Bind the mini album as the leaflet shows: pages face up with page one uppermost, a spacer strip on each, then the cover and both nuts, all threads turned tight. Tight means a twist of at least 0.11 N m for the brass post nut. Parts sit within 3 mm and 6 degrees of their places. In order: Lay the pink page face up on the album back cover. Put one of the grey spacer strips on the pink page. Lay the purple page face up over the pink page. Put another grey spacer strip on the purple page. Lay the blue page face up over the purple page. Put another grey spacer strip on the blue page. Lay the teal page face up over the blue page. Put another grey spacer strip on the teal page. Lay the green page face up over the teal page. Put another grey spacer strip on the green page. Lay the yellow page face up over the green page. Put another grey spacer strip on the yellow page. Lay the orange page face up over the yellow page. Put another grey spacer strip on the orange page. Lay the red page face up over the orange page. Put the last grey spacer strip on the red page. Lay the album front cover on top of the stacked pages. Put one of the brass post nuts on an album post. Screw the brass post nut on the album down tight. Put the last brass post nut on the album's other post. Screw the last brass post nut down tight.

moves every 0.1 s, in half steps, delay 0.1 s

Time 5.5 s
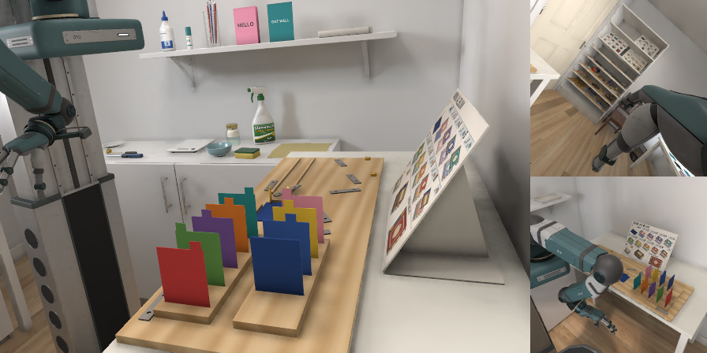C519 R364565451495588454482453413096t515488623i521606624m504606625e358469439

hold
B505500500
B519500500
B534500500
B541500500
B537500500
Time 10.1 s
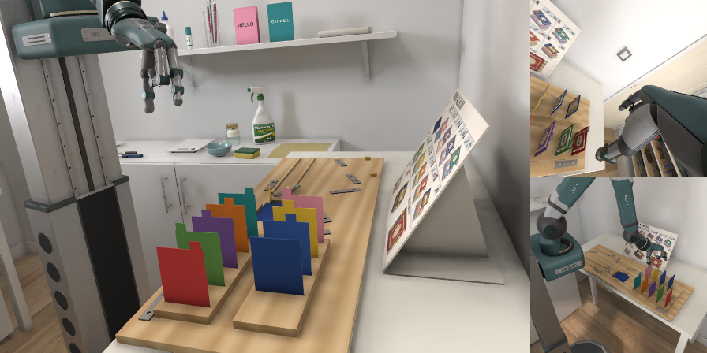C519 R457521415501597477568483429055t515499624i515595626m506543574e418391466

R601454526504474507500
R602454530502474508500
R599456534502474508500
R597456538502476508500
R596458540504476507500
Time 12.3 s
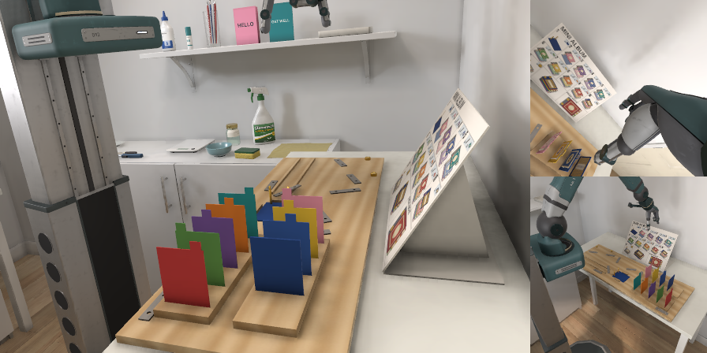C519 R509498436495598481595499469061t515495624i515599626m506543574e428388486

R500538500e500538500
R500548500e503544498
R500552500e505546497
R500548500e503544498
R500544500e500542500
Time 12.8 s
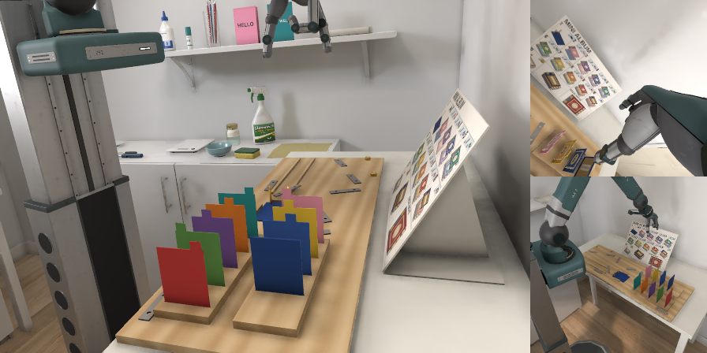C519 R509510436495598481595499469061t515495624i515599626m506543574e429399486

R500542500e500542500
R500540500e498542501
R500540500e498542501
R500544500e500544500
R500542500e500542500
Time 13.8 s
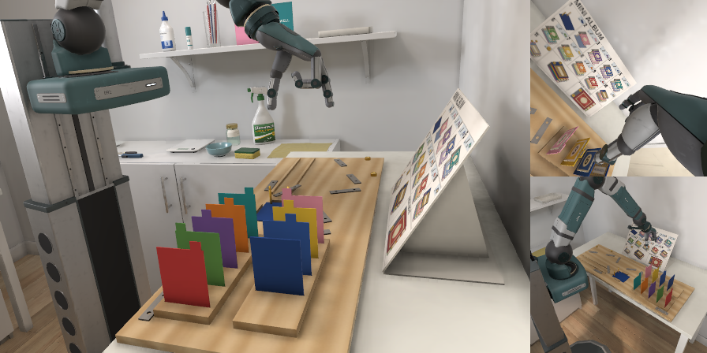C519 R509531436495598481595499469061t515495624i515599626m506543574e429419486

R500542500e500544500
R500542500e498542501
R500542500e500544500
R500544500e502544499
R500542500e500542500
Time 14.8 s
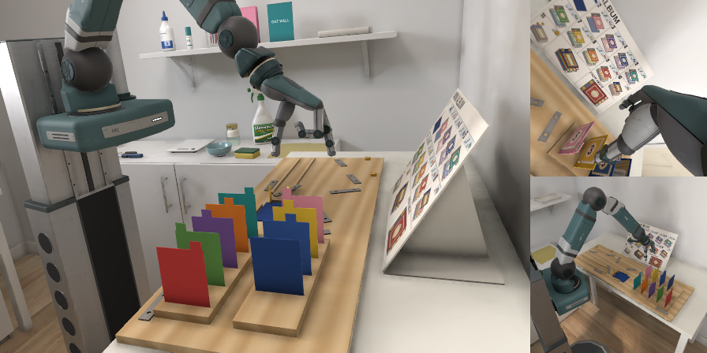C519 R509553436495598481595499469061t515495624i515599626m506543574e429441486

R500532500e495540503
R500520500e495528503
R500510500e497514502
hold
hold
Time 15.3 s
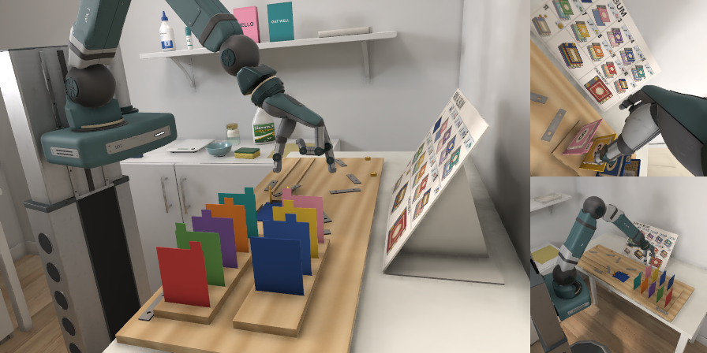C519 R509560436495598481595499469061t515495624i515599626m506543574e428450487

hold
R489522502
R482544501498500501500
R487556501
R496558500
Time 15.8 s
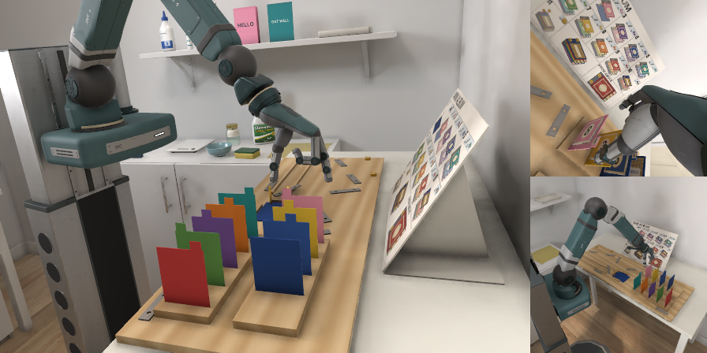C519 R507566436495598480595499469061t515495624i515599626m506543574e429451486

R500556500
R500548500
R500528500
hold
hold
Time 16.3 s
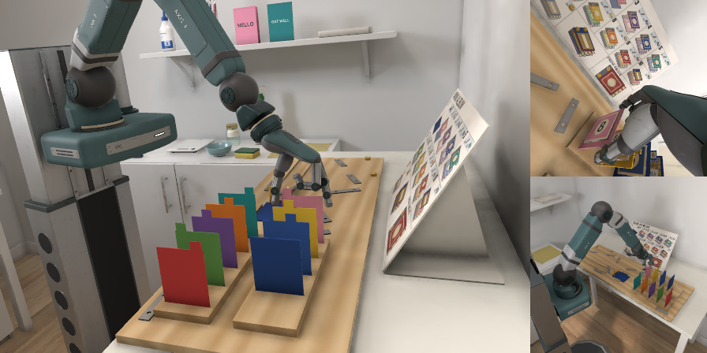C519 R507577436495598480595499469061t515495624i515599626m506543574e435456482

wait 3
R499498503
hold
hold
R500500500501500502500
hold
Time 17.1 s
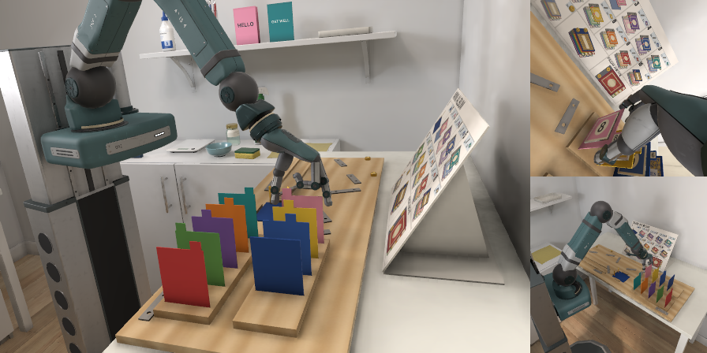C519 R507576436495598480595499469061t515495624i515599626m506543574e435456482

hold
Rt500506500i500494500
Ri500490498
Rt500505500i500497500
Rt500503500i500499500
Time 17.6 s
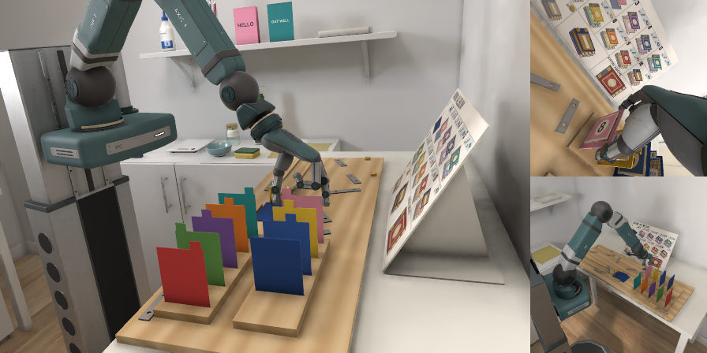C519 R507576436494598481595500469054t516499624i515592625m506543574e435456482

Ri500497501m500500499
Rm500500498
Rt500503500i500496500
Rm500500498
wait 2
R500498496
R499494491499500503500
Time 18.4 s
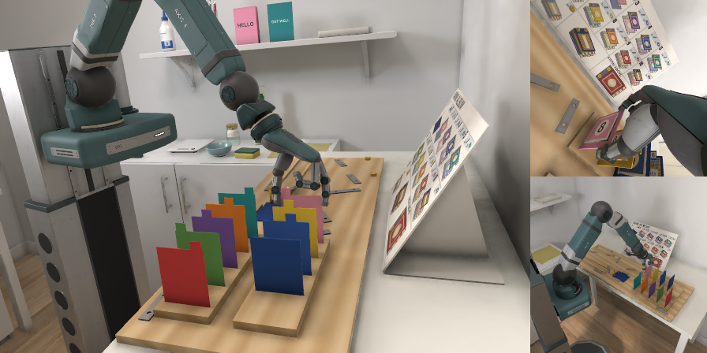C519 R507576436494598481595500469052t516500624i515592625m506543571e435456482

R499480494
R501464497500500500500
R499440503
R498424513502500499500
R494436548505502497500
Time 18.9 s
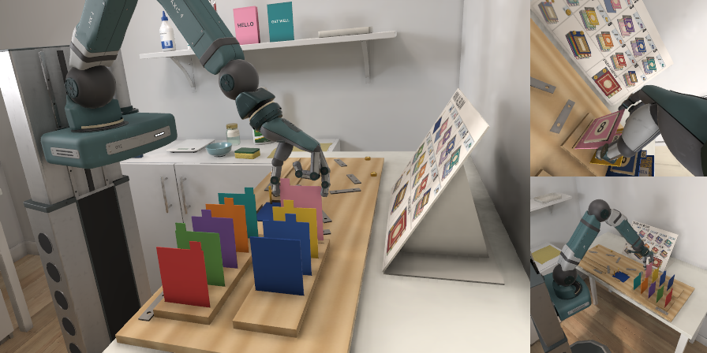C519 R507569436493598481595500469052t516500624i515592625m506543571e431453484

R489462583510502494500
R488484605515502494500
R488496612516502495500
R488500612518502494500
R487500615518502494500
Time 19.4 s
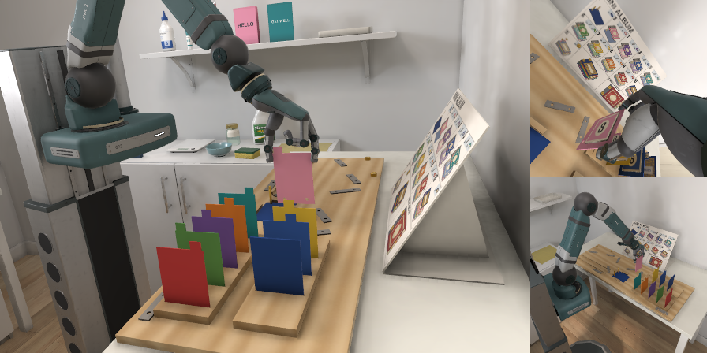C519 R504560456498599489595499468052t516500624i515592625m506543571e422444495

R488500617516500495500
R488500617516498495500
R490500616517498497500
R490504613517496497500
R490524592513496499500
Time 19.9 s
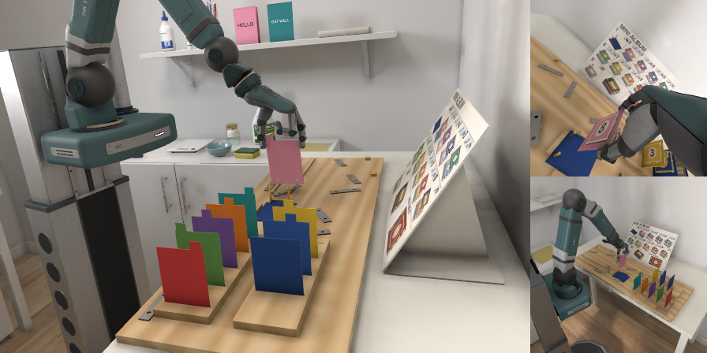C519 R501560485502600503595499468052t516500624i515592625m506543571e417440504

R490544562509498499500
R490552518503498501500
R488548479497498502500
R483536452490500503500
R479526438489500504500
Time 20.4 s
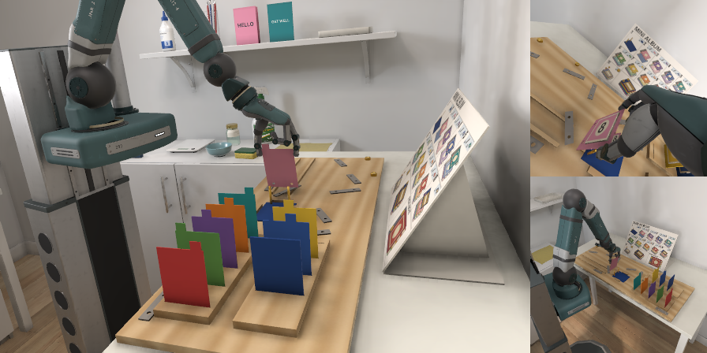C519 R498569495502600508595500470052t516500624i515592625m506543571e422442506

R478528436488500503500
R479538438488500503500
R483546445490500503500
R487550454492500502500
R488548468494500501500
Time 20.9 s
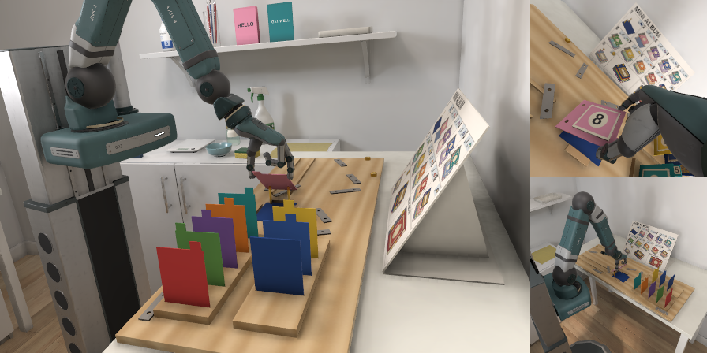C519 R493580479499600498595500470052t516500624i515592625m506543571e430448497

R492542479
R496526489498500501500
hold
hold
hold
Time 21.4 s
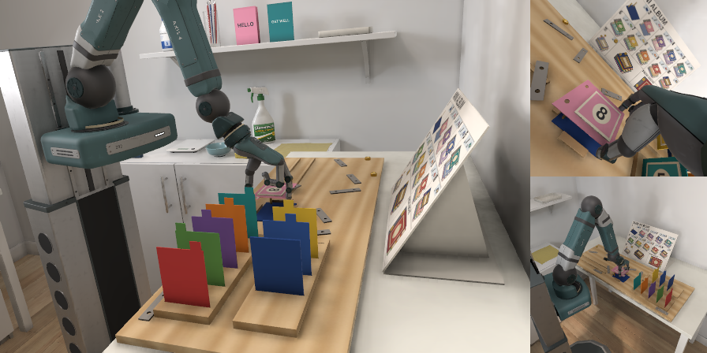C519 R491587476498600496595500470052t516501624i515592625m506543571e435452494

hold
R497500490497498499500
R494498485495498499500t499502501
R494498485496498500500i500498501
R497500490
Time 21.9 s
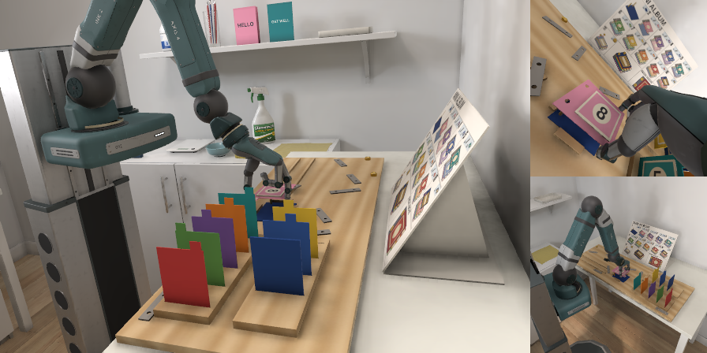C519 R491587474499600493596499471052t515500624i515591625m506543571e435452494

R501502495
Ri500498500
R499502498
R496504500
R498508501
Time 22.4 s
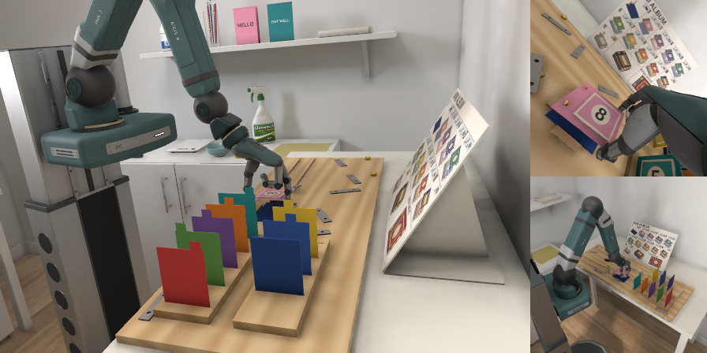C519 R490587473498600493596500471053t515500625i515592625m506543571e435452493

R500510500m500500501
R500520500
R500528500
R502532499
R500534500
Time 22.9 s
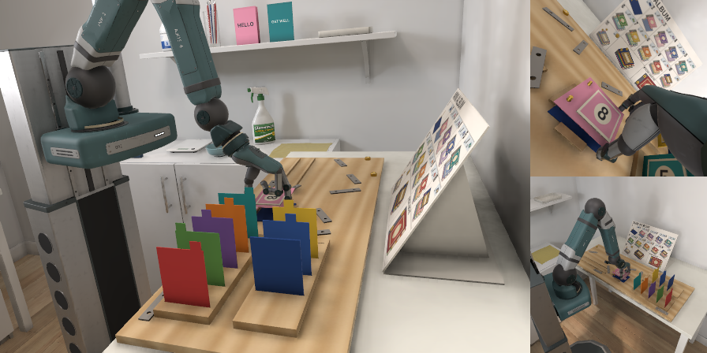C519 R490592473498600493596500471053t515500625i515592625m506543572e438455492

R500534500499500498500
R500530500
R500518500
hold
hold
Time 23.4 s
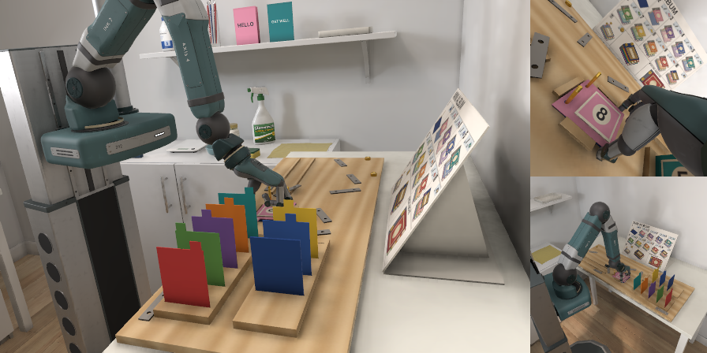C519 R491599473499600493596499471053t515500625i515592625m506543572e444460489

hold
hold
hold
hold
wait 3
Rt501502500
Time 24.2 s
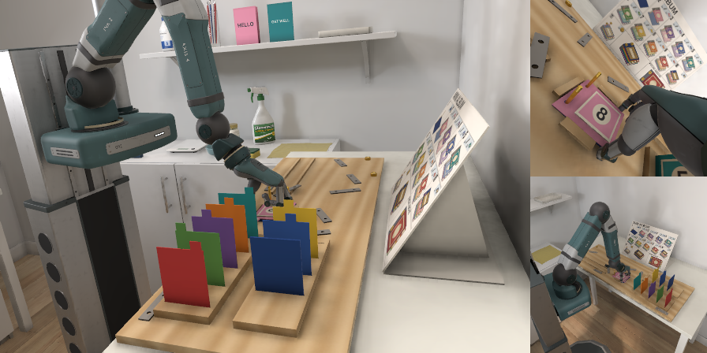C519 R490599473499600493596499471053t515500625i515592625m506543572e444460489

hold
hold
hold
hold
hold
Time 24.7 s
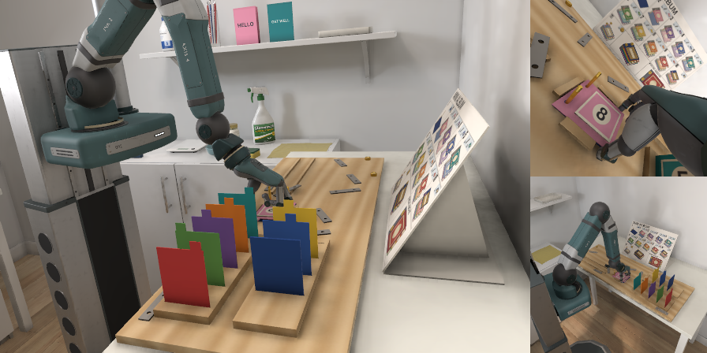C519 R491599473499600493596499471053t515500624i515592625m506543572e444461489

hold
hold
hold
hold
hold
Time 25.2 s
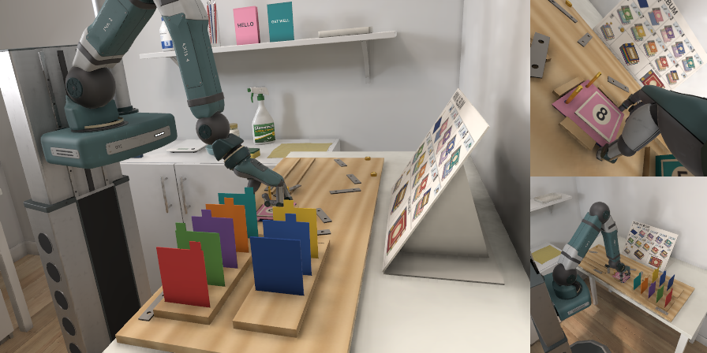C519 R491599473499600493596499471053t515500624i515592625m506543572e444461489

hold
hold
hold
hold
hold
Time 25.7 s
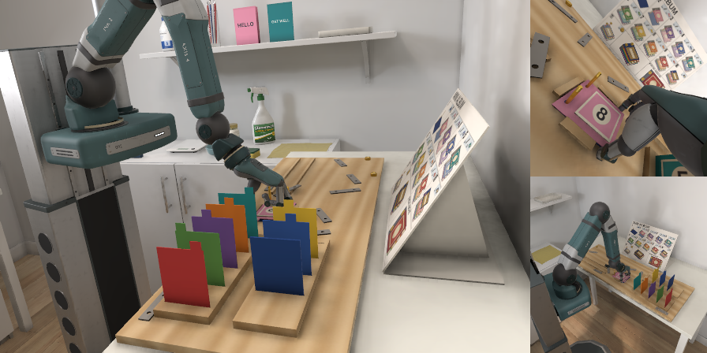C519 R491599473499600493596499471053t515500624i515592625m506543572e444461489

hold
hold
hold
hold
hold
